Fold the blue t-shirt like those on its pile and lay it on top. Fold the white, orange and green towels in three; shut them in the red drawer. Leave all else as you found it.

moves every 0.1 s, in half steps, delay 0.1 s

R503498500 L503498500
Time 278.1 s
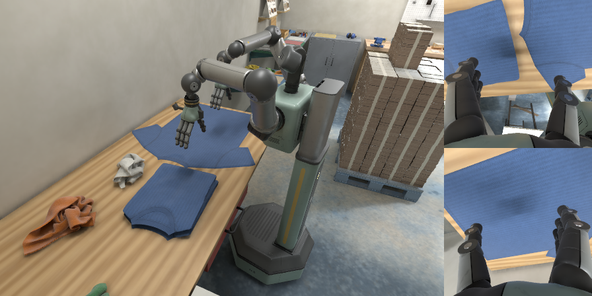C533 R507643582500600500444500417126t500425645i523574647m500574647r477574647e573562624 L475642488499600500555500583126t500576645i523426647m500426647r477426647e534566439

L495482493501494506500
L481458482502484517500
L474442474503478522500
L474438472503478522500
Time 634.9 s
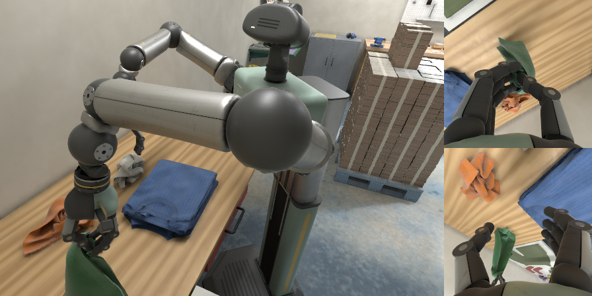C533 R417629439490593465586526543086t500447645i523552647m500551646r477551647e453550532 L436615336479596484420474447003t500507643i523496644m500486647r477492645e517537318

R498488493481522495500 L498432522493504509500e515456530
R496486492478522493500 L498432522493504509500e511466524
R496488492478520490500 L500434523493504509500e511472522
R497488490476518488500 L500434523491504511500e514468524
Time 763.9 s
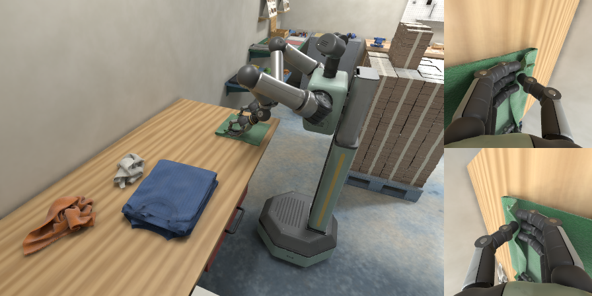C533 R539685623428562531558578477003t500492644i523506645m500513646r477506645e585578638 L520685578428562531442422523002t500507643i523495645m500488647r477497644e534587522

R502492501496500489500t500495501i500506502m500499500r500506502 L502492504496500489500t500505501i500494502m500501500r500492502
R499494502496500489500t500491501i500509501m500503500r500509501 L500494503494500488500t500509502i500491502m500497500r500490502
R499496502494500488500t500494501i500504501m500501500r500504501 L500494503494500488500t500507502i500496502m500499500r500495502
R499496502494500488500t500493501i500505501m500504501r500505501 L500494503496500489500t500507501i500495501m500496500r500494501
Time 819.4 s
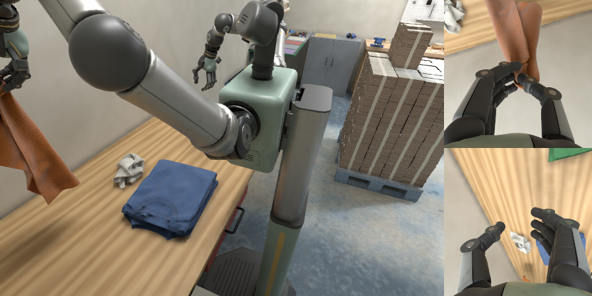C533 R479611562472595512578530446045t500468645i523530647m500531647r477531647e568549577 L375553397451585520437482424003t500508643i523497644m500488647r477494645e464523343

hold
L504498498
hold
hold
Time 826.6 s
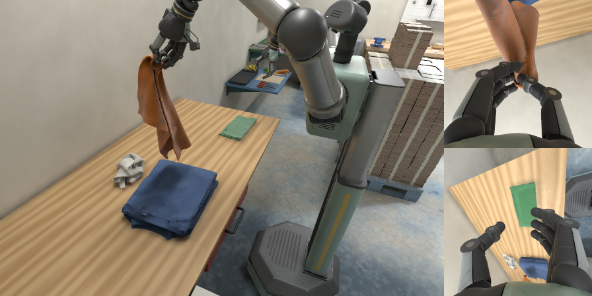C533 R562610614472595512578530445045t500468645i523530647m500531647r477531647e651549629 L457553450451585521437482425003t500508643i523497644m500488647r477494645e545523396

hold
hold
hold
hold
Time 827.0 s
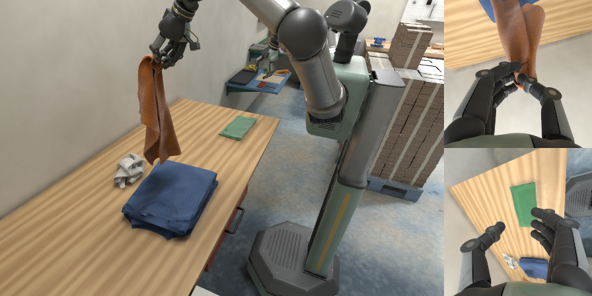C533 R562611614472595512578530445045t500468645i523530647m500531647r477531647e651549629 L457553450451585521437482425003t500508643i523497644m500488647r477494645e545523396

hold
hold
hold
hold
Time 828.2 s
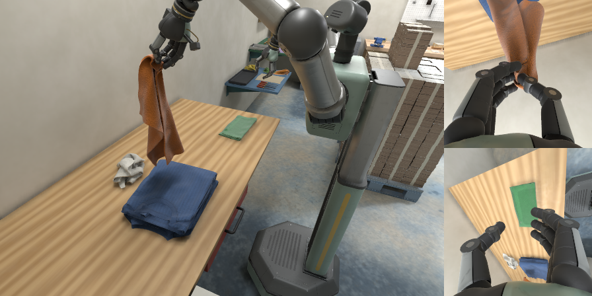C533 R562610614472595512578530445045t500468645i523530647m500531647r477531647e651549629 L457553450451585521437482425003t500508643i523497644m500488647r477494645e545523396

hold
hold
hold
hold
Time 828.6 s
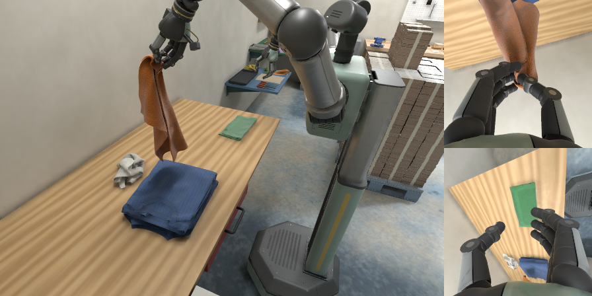C533 R562610614472595512578530445045t500468645i523530647m500531647r477531647e651549629 L457553450451585521437482425003t500508643i523497644m500488647r477494645e545523396

hold
hold
hold
hold
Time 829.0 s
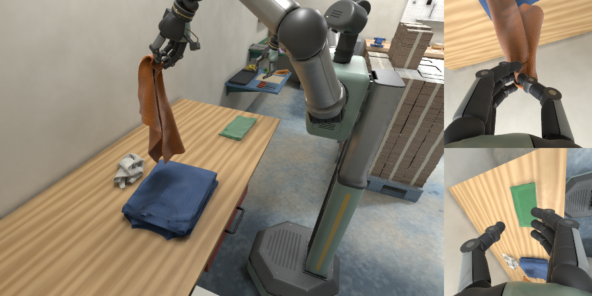C533 R562610614472595512578530445045t500468645i523530647m500531647r477531647e651549629 L457553450451585521437482425003t500508643i523497644m500488647r477494645e545523396

hold
hold
hold
hold
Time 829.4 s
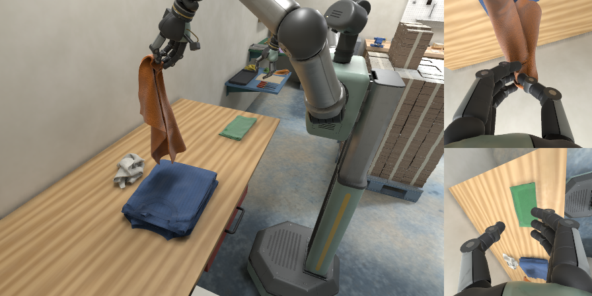C533 R562610614472595512578530445045t500468645i523530647m500531647r477531647e651549629 L457553450451585521437482425003t500508643i523497644m500488647r477494645e545523396

hold
hold
hold
hold
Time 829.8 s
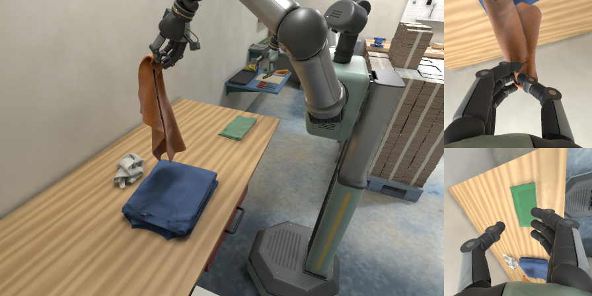C533 R562610614472595512578530445045t500468645i523530647m500531647r477531647e651549629 L457553450451585521437482425003t500508643i523497644m500488647r477494645e545523396

hold
hold
L512498530
L520498562
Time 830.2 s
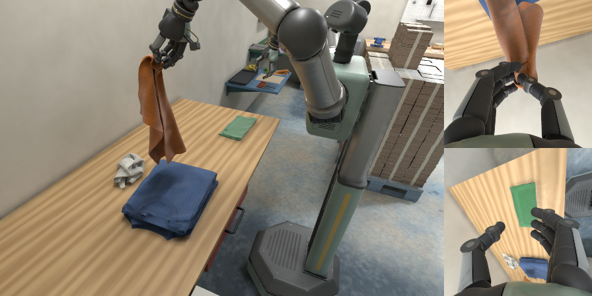C533 R562610614472595512578530445045t500468645i523530647m500531647r477531647e651549629 L457553451451585521437482425003t500508643i523497644m500488647r477494645e545523396

L523500574
L521500576
L521500573
L522500572e495480542
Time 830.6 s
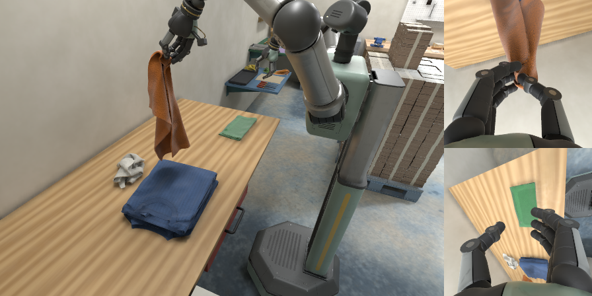C533 R562611615472595512578530445045t500468645i523530647m500531647r477531647e651549629 L461553467451585520437482425003t500508643i523497644m500488647r477494645e543520403

L523500570500498500500e498478544
L522500569
L521500570502500501500
L522502569
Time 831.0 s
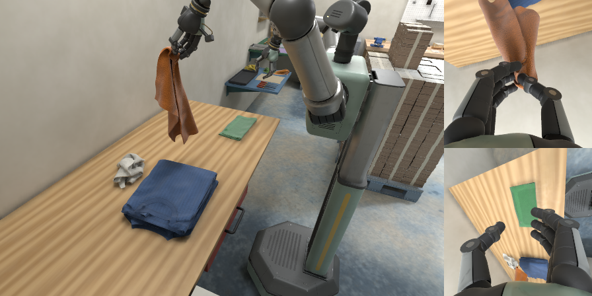C533 R562610614472595512578530445045t500468645i523530647m500531647r477531647e651549629 L465553484451585519438481424003t500508643i523497644m500488647r477494645e542516412

L522504569502500501500
L522506569
L523508567503500502500e497490546
L522510569e499490546
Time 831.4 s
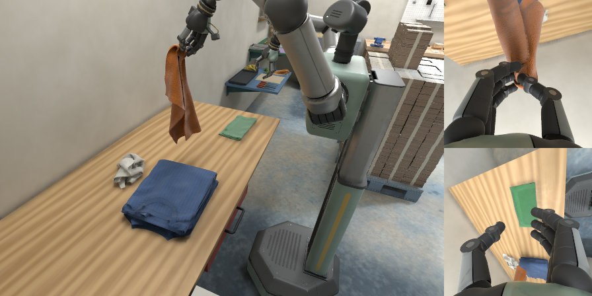C533 R562611615472595512578530445045t500468645i523530647m500531647r477531647e651549629 L470555500450584520438481424003t500508643i523497644m500488647r477494645e540514422

L523512567502502504500
L523516567
L523518567500500503500
L522518566
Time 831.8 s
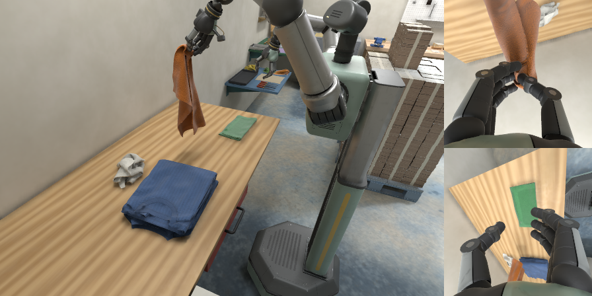C533 R562611615472595512578530445045t500468645i523530647m500531647r477531647e651549629 L474558515448583521438481424003t500508643i523497644m500488647r477494645e540512432

L522518566503500502500
L521516560
L514510534
hold
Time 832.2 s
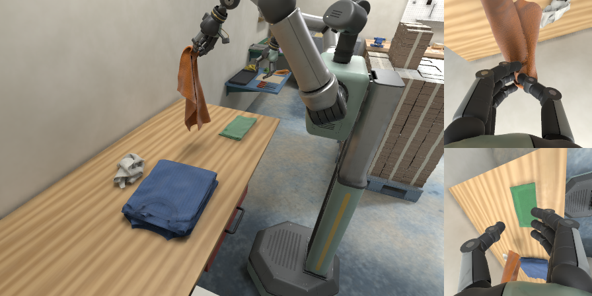C533 R562611615472595512578530445045t500468645i523530647m500531647r477531647e651549629 L479562530447582522439481424003t500508643i523497644m500488647r477494645e538512443

L502498494
hold
hold
hold
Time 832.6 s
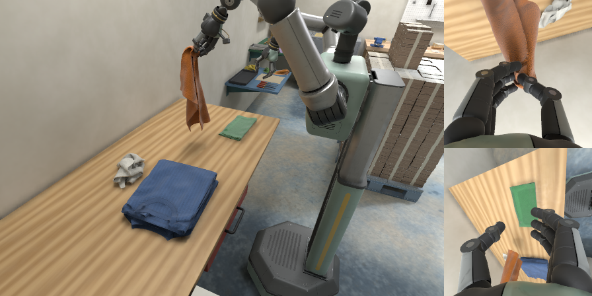C533 R562610614472595512578530445045t500468645i523530647m500531647r477531647e651549629 L479562530447582522439481424003t500508643i523497644m500488647r477494645e538512444

L500498497
hold
hold
hold
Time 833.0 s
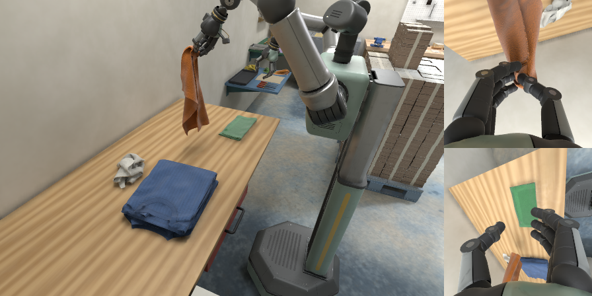C533 R562611615472595512578530445045t500468645i523530647m500531647r477531647e651549629 L478562530447582522438481424003t500508643i523497644m500488647r477494645e538512444

hold
L501498496
hold
hold
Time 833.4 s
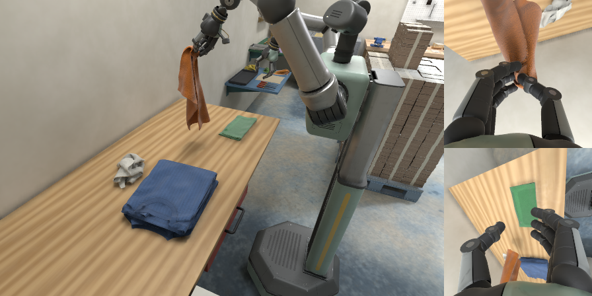C533 R562611615472595512578530445045t500468645i523530647m500531647r477531647e651549629 L478562530447582522438481424003t500508643i523497644m500488647r477494645e538513444

hold
hold
hold
hold
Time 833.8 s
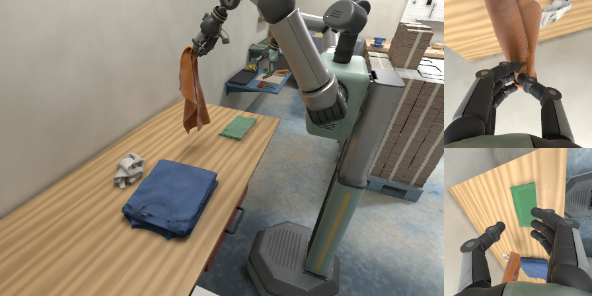C533 R562611615472595512578530445045t500468645i523530647m500531647r477531647e651549629 L478562530447582522438481424003t500508643i523497644m500488647r477494645e538513444

hold
hold
hold
hold
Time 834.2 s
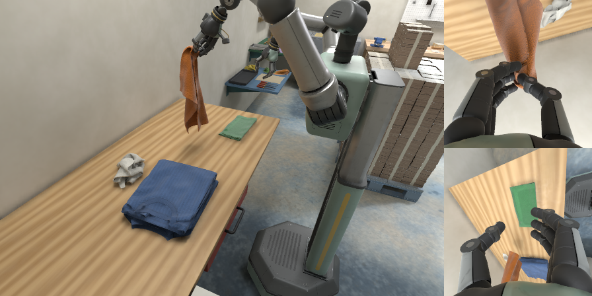C533 R562611615472595512578530445045t500468645i523530647m500531647r477531647e651549629 L478562530447582522438481424003t500508643i523497644m500488647r477494645e538513444

hold
hold
hold
hold
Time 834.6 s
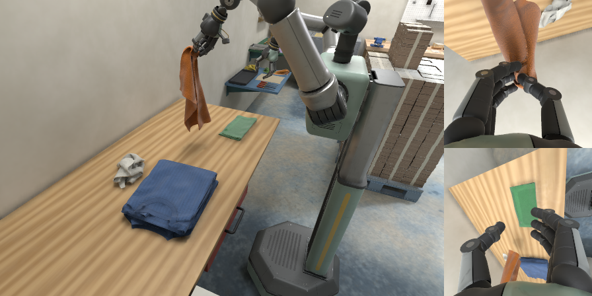C533 R562611615472595512578530445045t500468645i523530647m500531647r477531647e651549629 L478562530447582522438481424003t500508643i523497644m500488647r477494645e538513444

hold
hold
hold
hold
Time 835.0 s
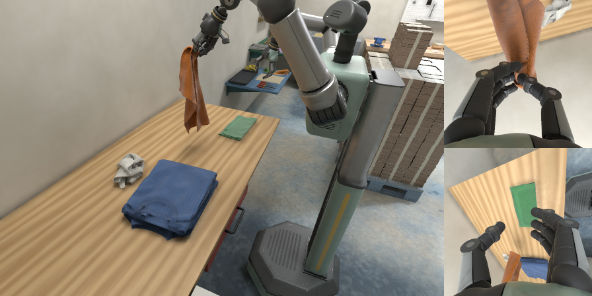C533 R562611615472595512578530445045t500468645i523530647m500531647r477531647e651549629 L478562530447582522438481424003t500508643i523497644m500488647r477494645e538513444

hold
hold
hold
hold
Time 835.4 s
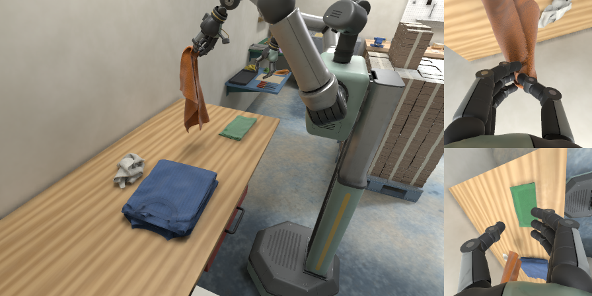C533 R562611615472595512578530445045t500468645i523530647m500531647r477531647e651549629 L478562530447582522438481424003t500508643i523497644m500488647r477494645e538513444

hold
hold
hold
hold
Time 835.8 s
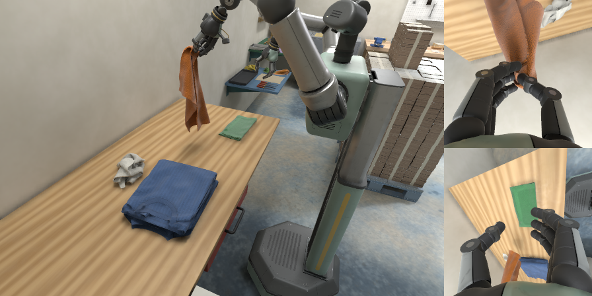C533 R562611615472595512578530445045t500468645i523530647m500531647r477531647e651549629 L478562530447582522438481424003t500508643i523497644m500488647r477494645e538513444

hold
hold
hold
hold
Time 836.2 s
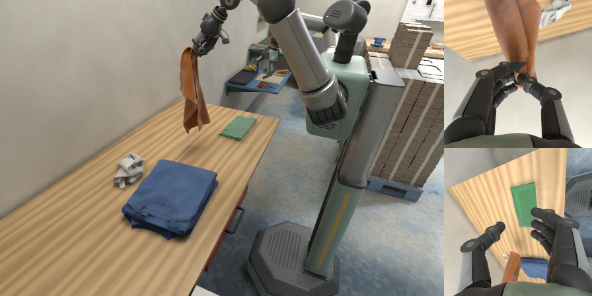C533 R562611615472595512578530445045t500468645i523530647m500531647r477531647e651549629 L478562530447582522438481424003t500508643i523497644m500488647r477494645e538513444

hold
hold
hold
hold
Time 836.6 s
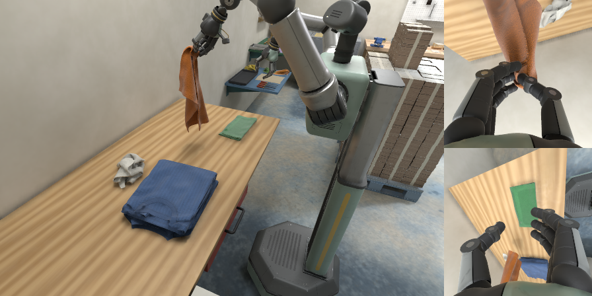C533 R562611615472595512578530445045t500468645i523530647m500531647r477531647e651549629 L478562530447582522438481424003t500508643i523497644m500488647r477494645e538513444

hold
hold
hold
hold
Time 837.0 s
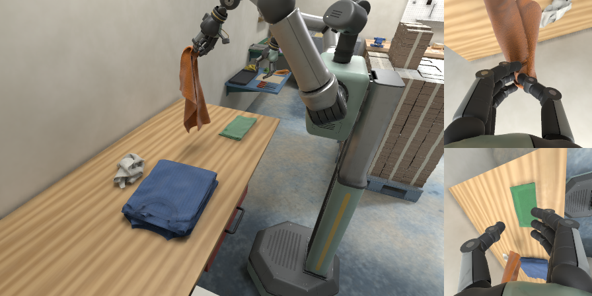C533 R562611615472595512578530445045t500468645i523530647m500531647r477531647e651549629 L478562530447582522438481424003t500508643i523497644m500488647r477494645e538513444

hold
hold
hold
hold
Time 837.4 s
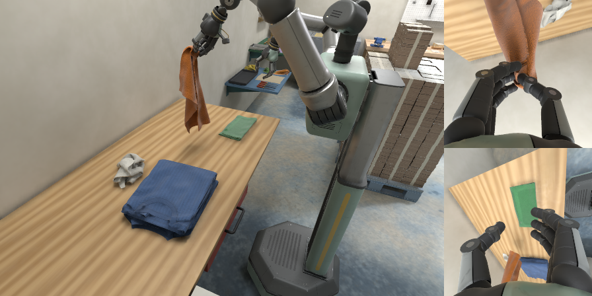C533 R562611615472595512578530445045t500468645i523530647m500531647r477531647e651549629 L478562530447582522438481424003t500508643i523497644m500488647r477494645e538513444

hold
hold
hold
hold
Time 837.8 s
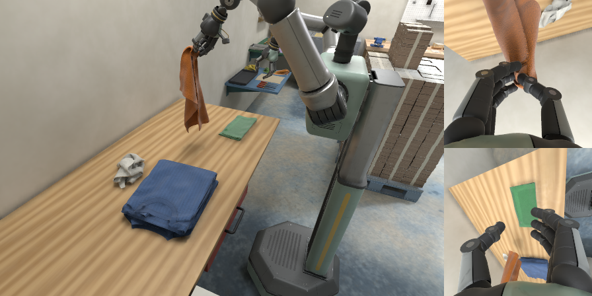C533 R562611615472595512578530445045t500468645i523530647m500531647r477531647e651549629 L478562530447582522438481424003t500508643i523497644m500488647r477494645e538513444

hold
hold
hold
hold
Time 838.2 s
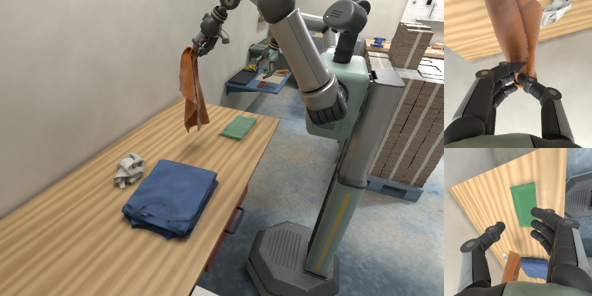C533 R562611615472595512578530445045t500468645i523530647m500531647r477531647e651549629 L478562530447582522438481424003t500508643i523497644m500488647r477494645e538513444

hold
hold
hold
hold
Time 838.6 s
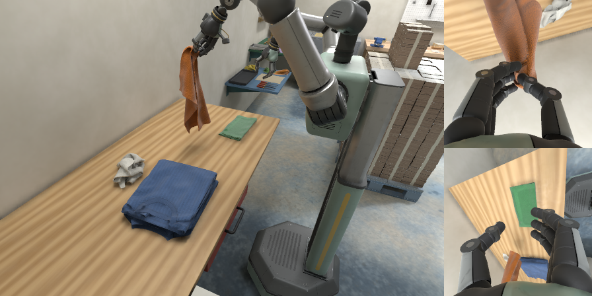C533 R562611615472595512578530445045t500468645i523530647m500531647r477531647e651549629 L478562530447582522438481424003t500508643i523497644m500488647r477494645e538513444

hold
hold
hold
hold
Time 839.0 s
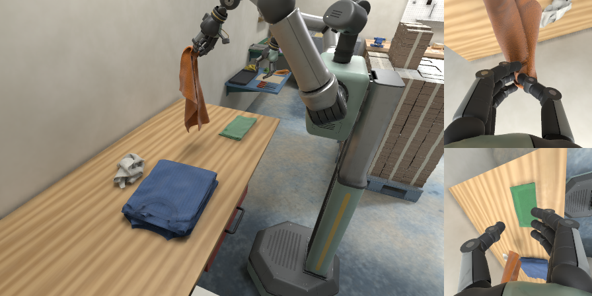C533 R562611615472595512578530445045t500468645i523530647m500531647r477531647e651549629 L478562530447582522438481424003t500508643i523497644m500488647r477494645e538513444

hold
R488504490498504506500t500501500 L498496499506490499500e514492508
R475510483496506512500e488520511 L494492501511480496500e518488512
R474512482494508513500i500499500m500499500r500499500e488530516 L493490502515478494500e508494512
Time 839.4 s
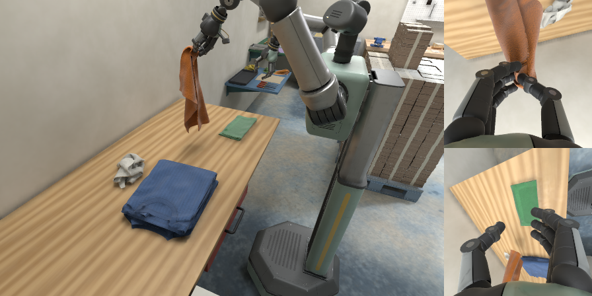C533 R560611613469594512576532443045t500468645i523530647m500531647r477531647e651550629 L478562530447582521442483420003t500508643i523497644m500488647r477494645e540512445

R471512482493508515500t500501500e487530513 L493492502515478494500m500509497
R471512479493508515500t500503500i500498500m500498500r500498500e490524510 L493492502515478494500t500491496i500501500
R473512479494508513500t500501500m500499500e488520508 L492490501515478494500
R473512479496508515500t500503500m500499500 L493490499514478496500t500491496
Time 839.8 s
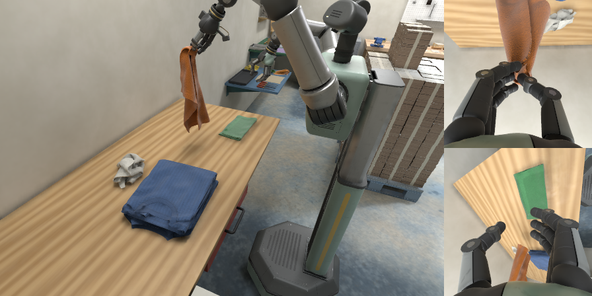C533 R553615610460591509569536437043t500469645i523529647m500530647r477529647e648556632 L476560532447582522456496410002t500507643i523497644m500487647r477495645e540511447

R473512479496508515500t500501500m500499500 L494492501514478496500m500510497
R473512479494508513500 L495492503515478494500t500491496r500501500e502502514
R475512477494508513500i500499500m500499500r500499500e487518507 L493492502515478494500e509496515
R475512477493508515500m500499500 L493490502514478496500i500501499e507498513
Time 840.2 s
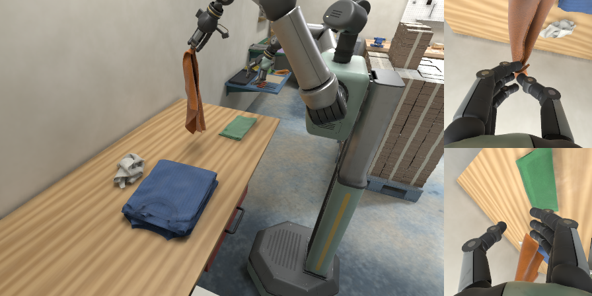C533 R547618606452587509561541432041t500470645i523529647m500529647r477529647e646558633 L474558533447582522472507404002t500506643i523497645m500487648r477496644e540512449

R473512476493508515500m500499500r500499500 L493490502515478497500m500511496
R474510474496508515500 L493492502515478494500
R477512474496508515500t500501500i500499500m500499500r500499500 L493492499515478494500r500501500
R477512474494508513500 L494492501515478494500t500492496
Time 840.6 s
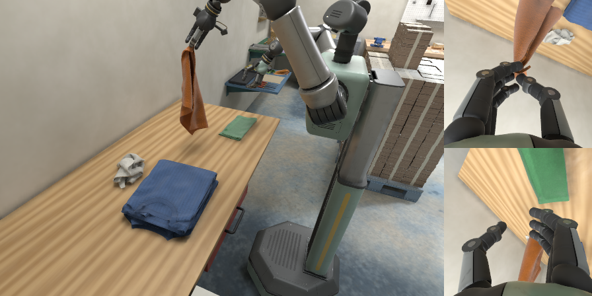C533 R540620601443581509551544426040t500470645i523528647m500528647r477528647e643560634 L472557534447582522489519402002t500506643i523498644m500487648r477497644e540512451

R477512474494506513500i500499500m500499500r500499500 L496492502515478494500e502500517
R477512474494506513500t500503500i500498500m500498500r500498500 L495492503514478496500e505500517
R480510474493508515500t500501500i500499500m500499500r500499500 L493490502514478496500e499504517
R480510471493508515500t500503500i500498500m500498500r500498500 L493492502515476494500e496506515
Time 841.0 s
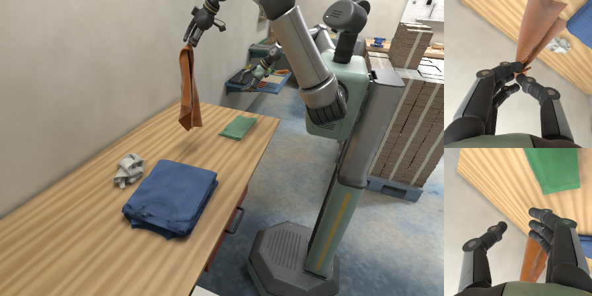C533 R535624596435576508542545421037t500472645i523526647m500527647r477526647e640560635 L470555535447582522507530405001t500505643i523498644m500486648r477498644e541512454

R480512471494508513500t500501500i500499500m500500501r500499500 L494492501515478494500e500502516
R480512471493506512500m500499500 L493492499514478496500e502502514
R481512469488506511500 L494492501514478496500e499504514
R481512469486506512500t500499500 L495492503515478494500e502502517
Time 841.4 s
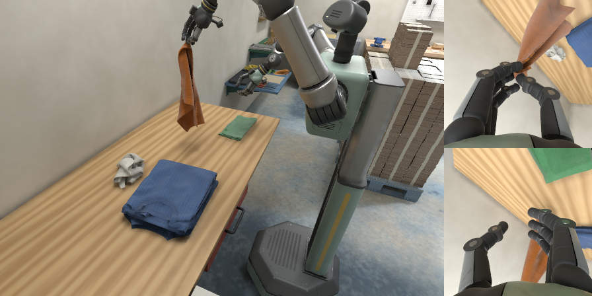C533 R530626590429570508533544417035t500473645i523525647m500526647r477525647e634560635 L468554536447582521525539411001t500505643i523498644m500486648r477498644e541512456

R481512469486506512500t500501500 L495492503515478494500e508500516
R481510469486504512500t500501500 L494492501514478496500e503502515
R481510469484504510500t500501500 L494492501515478494500m500512496e496506515
R481512469484506510500t500499500 L493492502517478495500
